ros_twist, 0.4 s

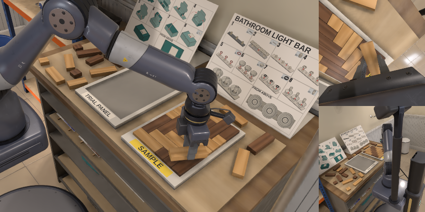R 402 -471 89, -1 -1 -100, -54 -84 1, 34. Base. Camera -100 -798 741, 56 51 -65, 72 -69 8

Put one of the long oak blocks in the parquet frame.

twist: {linear: {x: -0.006, y: 0.260, z: 0.001}, angular: {x: 0.01, y: 0.00, z: -0.60}}
gripper: {position: 0.000}
cmd_vel: {linear: {x: 0.000, y: 0.000}, angular: {z: 0.000}}
